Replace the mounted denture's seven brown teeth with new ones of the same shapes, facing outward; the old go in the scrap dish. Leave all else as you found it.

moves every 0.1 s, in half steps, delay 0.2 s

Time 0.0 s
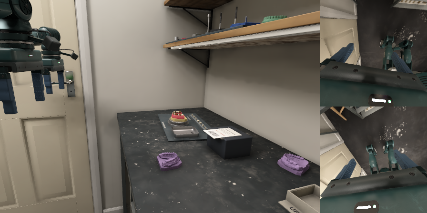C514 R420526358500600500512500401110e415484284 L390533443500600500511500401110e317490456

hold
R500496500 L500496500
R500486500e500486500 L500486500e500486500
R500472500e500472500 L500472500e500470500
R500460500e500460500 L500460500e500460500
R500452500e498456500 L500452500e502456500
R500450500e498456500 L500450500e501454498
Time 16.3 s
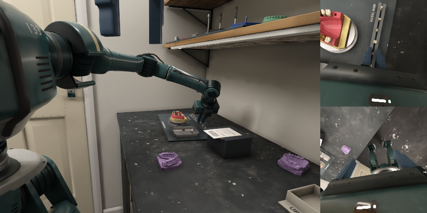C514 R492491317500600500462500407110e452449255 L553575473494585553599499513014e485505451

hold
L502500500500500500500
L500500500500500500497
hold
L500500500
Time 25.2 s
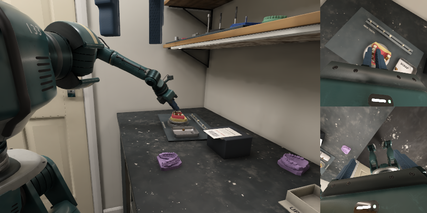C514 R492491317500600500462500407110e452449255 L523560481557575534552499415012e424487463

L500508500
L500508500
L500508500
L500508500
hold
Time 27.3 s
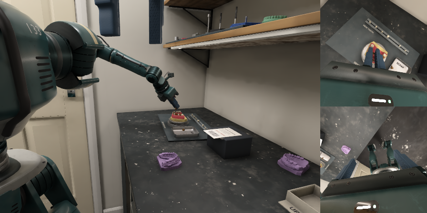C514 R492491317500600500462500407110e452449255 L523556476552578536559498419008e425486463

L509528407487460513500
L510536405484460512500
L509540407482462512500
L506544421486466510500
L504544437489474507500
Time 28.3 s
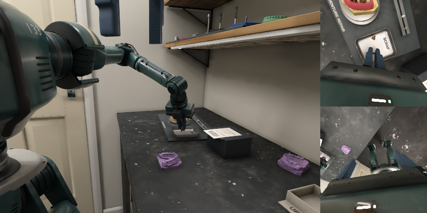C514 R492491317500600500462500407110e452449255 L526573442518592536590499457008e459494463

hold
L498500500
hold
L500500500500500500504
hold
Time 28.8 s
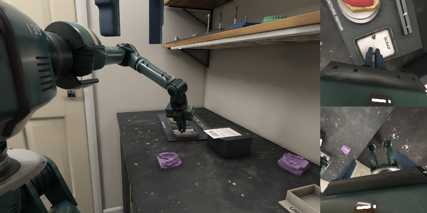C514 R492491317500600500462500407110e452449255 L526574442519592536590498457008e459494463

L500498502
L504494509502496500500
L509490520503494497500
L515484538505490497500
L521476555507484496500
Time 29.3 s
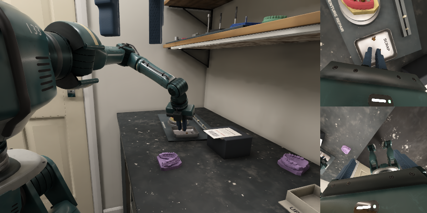C514 R492491317500600500462500407110e452449255 L527573444519591537591498459012e459494463

L526472568510480498500e502510501
L531470579512478497500
L535470586514474497500
L536474592514472497500
L539486594514474497500
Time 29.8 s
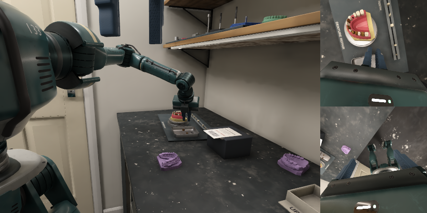C514 R492491317500600500462500407110e452449255 L535566464513587549597499477012e461495463

L537500594514474499500
L535514588514474499500
L534522582514476499500
L530526573514480499500
L527526559512484499500
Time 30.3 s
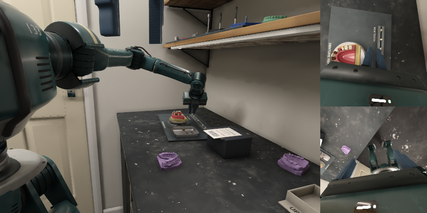C514 R492491317500600500462500407110e451449255 L545567488500580560600499502012e474499458

L518520543508488500500
L512514526504492501500
L507508513
hold
hold
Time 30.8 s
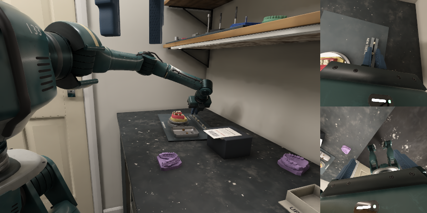C514 R492491317500600500462500407110e451449255 L550572498493576564599499513012e484503452

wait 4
L500502500
L500504498
L500508498
L500510500
L500510500
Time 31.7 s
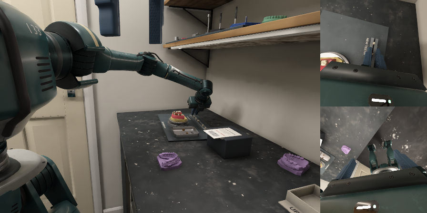C514 R492491317500600500462500407110e452449255 L550572498493576564599499512012e484503452

L500508500
L500506500
L500504500
hold
hold
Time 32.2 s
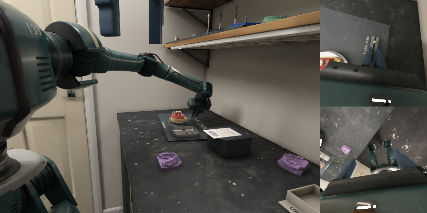C514 R492491317500600500462500407110e452449255 L550575498493576564599499512012e485504451

L498500500500500500497
hold
L500500500
L500500500500500500497
hold
hold
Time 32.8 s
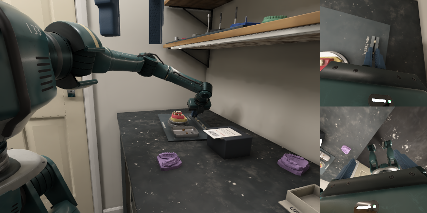C514 R492491317500600500462500407110e452449255 L549575498493576564599499512008e485504451

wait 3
L500494500
L500488500
L500480498
L497472497500504500500
L490466492500514500500
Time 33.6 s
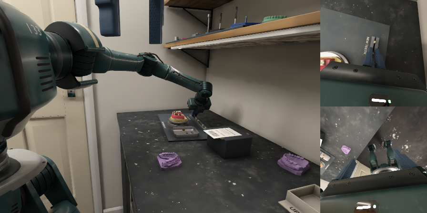C514 R492491317500600500462500407110e452449255 L549573498493576564599499513008e484503452

L479464489500524500500
L471462482500536500500
L466460477500544500500
L459464475500550500500e393474536
L456468471498556500500e387478527
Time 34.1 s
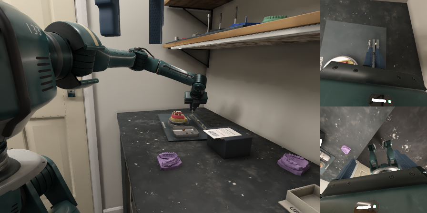C514 R492491317500600500462500407110e452449255 L544563495508576565600498490008e466496461

L454476470498560500500
L453484468500560500500
L456494469500556500500
L458500471500554500500
L463504474500548500500e425478489
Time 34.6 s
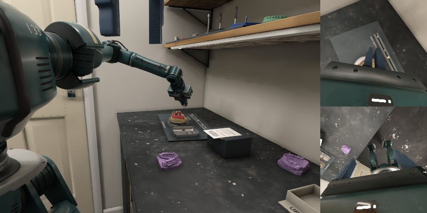C514 R492491317500600500462500407110e452449255 L532556487540575552581498441008e436489465

L468506479498538500500e442486489
L478514485498526500500e470492493
L486520491500516500500
L493520496500508502500
L498514500
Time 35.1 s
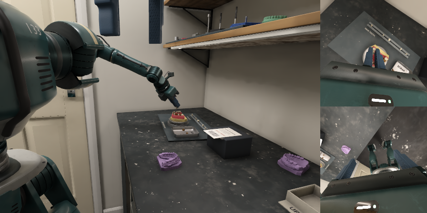C514 R492491317500600500462500407110e452449255 L523558481556575535555498416008e423485463

L500508502
hold
L500500500
hold
hold
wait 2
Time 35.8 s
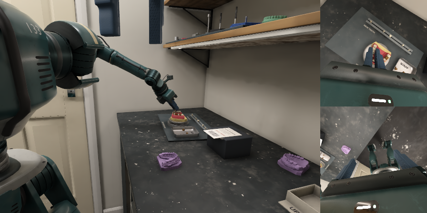C514 R492491317500600500462500407110e452449255 L523560481556575534553498415008e424485463

hold
hold
hold
hold
hold
L498500500
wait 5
L502500501
hold
hold
hold
hold
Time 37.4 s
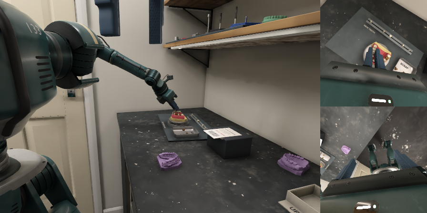C514 R492491317500600500462500407110e452449255 L523560481556575534553498415008e424485463

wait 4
L500502500
L500504500
L500506500
L500506500
L500506500
L500508500
L500508500
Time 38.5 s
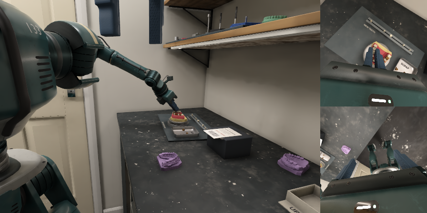C514 R492491317500600500462500407110e452449255 L523561481556575534553498415008e424486463

L500506500
L500506500
hold
hold
L500502500500500500505
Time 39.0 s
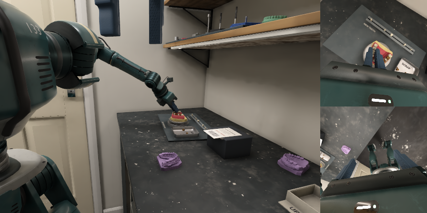C514 R492491317500600500462500407110e452449255 L523563481556575534553498415008e425487463

hold
hold
L500494500
L500490500
L498484500500494498500
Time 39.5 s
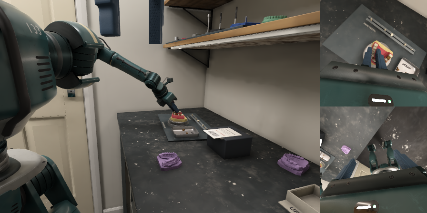C514 R492491317500600500462500407110e452449255 L523563481556575534553498415013e425487463

L496480499499486494497
L495478497500476492500
L495480497502468489500
L493488496501462487500
L493496496503460487500
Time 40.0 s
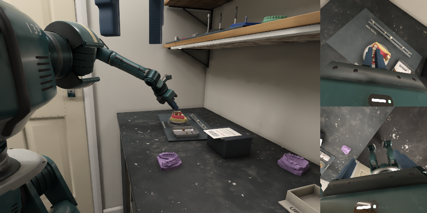C514 R492491317500600500462500407110e452449255 L522558481555573541564495423010e422489463

L493506496504462489500
L493512496504466489500e522532507
L495514495504474491500
L495512497503482495500
L498506499500490498500
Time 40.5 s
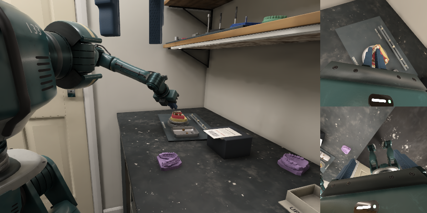C514 R492491317500600500462500407110e452449255 L520559480545566560585488449010e427497464

hold
L500500500500500500500
hold
hold
hold
hold
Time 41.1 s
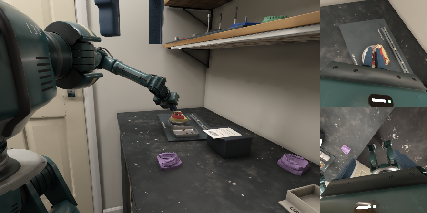C514 R492491317500600500462500407110e452449255 L520560479543565563588487454010e428498465

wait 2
L500502502
L500504500
L500508500
L500508500
L500510500
L500510500
L500508500
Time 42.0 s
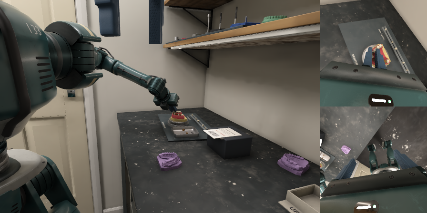C514 R492491317500600500462500407110e452449255 L520562479543565563588487454010e429498465

hold
L500502500
hold
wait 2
L500500500500500500497
hold
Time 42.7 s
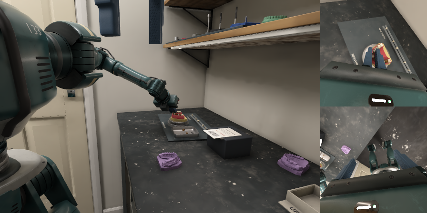C514 R492491317500600500462500407110e452449255 L520563479543565563588487454010e429498465

hold
hold
hold
L500502500500500500497
hold
hold
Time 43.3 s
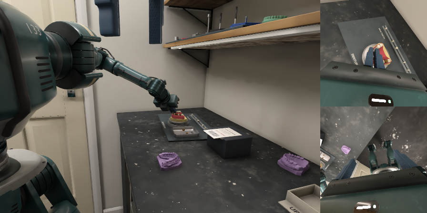C514 R492491317500600500462500407110e452449255 L520563479543565563588487454005e429498465

L500502500500500502508
L500500500
L500496500
L498488500
L498480500
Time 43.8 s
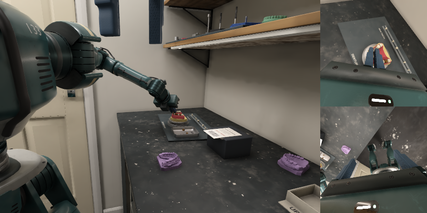C514 R492491317500600500462500407110e452449255 L520563479542565563588488454005e429498465

L501476496498498500500
L505474488495496503500
L511480471491494506500
L517490451486490511500
L521504433481484515500
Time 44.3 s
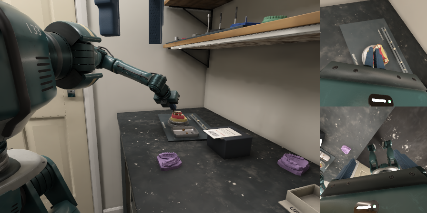C514 R492491317500600500462500407110e452449255 L520557478540567562589488456005e430497465

L525520422475480516500
L528530417473480517500
L528538417473482517500
L524542427475484514500
L518542438478486509500
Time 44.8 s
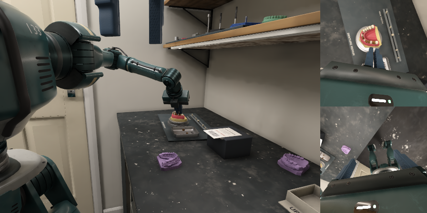C514 R492491317500600500462500407110e452449255 L526561458520584551596494472005e452499465

L512540456485488506500
L507536476492494502500
L504528491496498501500
L501518498
L500512500
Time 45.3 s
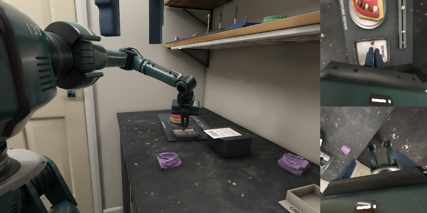C514 R492491317500600500462500407110e452449255 L529572446509591540598498482005e464499462

hold
hold
hold
L500498502500500500510
L500498502500500500505
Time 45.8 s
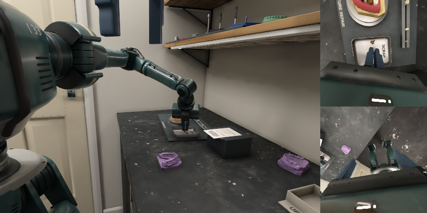C514 R492491317500600500462500407110e452449255 L530574446509591539598498482005e464499462

L500500500
hold
L504498501500498500500
L514496507500494498500
L529492511501490494500
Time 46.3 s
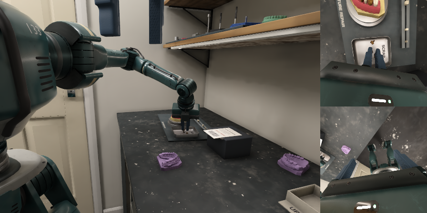C514 R492491317500600500462500407110e452449255 L530574446509591539599498483010e464499462

L545488518500486492500
L557486523502480491500
L564486526502476489500
L563492524504478489500
L559498523504480491500
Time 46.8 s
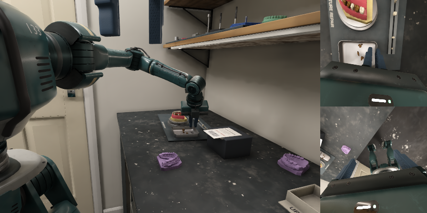C514 R492491317500600500462500407110e452449255 L543571451509591541600491499010e472498459

L550504521502482491500
L536506514502488493500
L520506507503494495500
hold
L500500502
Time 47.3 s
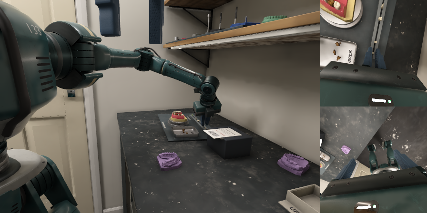C514 R492491317500600500462500407110e452449255 L554571455509589544598484512010e482499454

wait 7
L500502500
L500506500
L500508500
L500510500
L500510500
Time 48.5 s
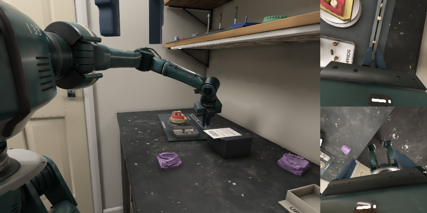C514 R492491317500600500462500407110e452449255 L554572455509589545598484512010e482499454

L500510500
L500508500
hold
L500502500
hold
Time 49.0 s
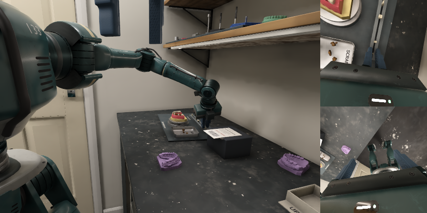C514 R492491317500600500462500407110e452449255 L554575455509589545598484512010e482499453

hold
L500500500500500500497
hold
hold
L500500500500500500497
hold
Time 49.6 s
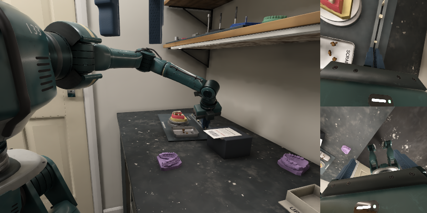C514 R492491317500600500462500407110e452449255 L554575455509589545598484512005e482499453

hold
L500500500500500500508
hold
hold
hold
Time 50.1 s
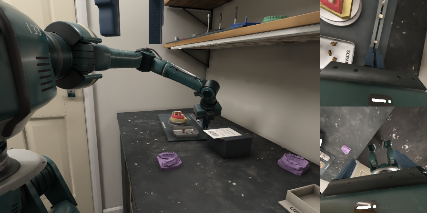C514 R492491317500600500462500407110e452449255 L554575455509589545598484512005e482499453

hold
L500496500
L500490500
L500484500
L500480500
L501478504
L498478511
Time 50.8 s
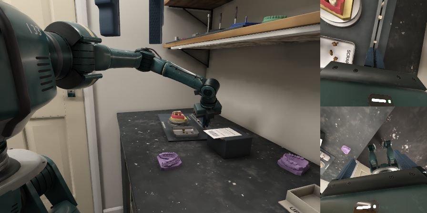C514 R492491317500600500462500407110e452449255 L554572455509589545598484512005e481499454

L497484530
L493490547
L491498558
L492504560
L493510549
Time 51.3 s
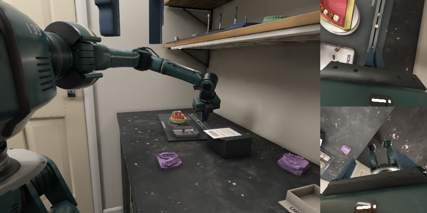C514 R492491317500600500462500407110e452449255 L553568463509589545598484512005e477498456

L496516536
L498516519500500500500
L499512506
hold
L500502498
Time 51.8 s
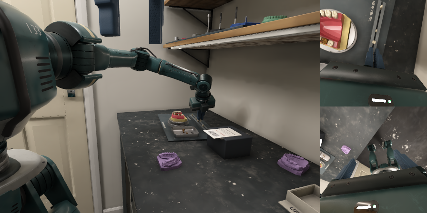C514 R492491317500600500462500407110e452449255 L552571473509589544598484512005e476499457

hold
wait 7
L500502500
L500506500
L500508500
L500508500
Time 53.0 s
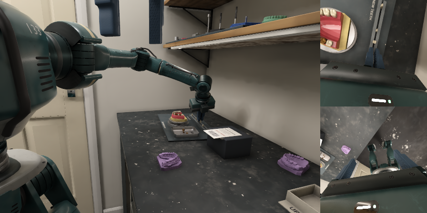C514 R492491317500600500462500407110e452449255 L552572473509589544598484512005e477499457

L500508500
L500508502
L499508502
hold
L500502500
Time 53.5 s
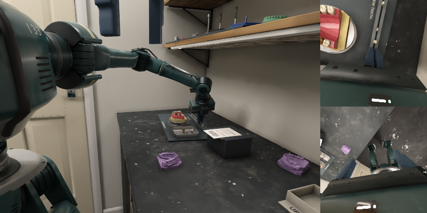C514 R492491317500600500462500407110e452449255 L552574473509589544598484512005e477499456

L500502500
hold
hold
L500502500500500500510
L500502500500500500505
L500500500
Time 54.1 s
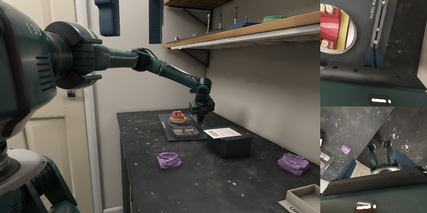C514 R492491317500600500462500407110e452449255 L552575473509589545598484512009e477499456

hold
L500498500502500501500
L500494500509498502500
L501488498519496504500
L501484498530496503500
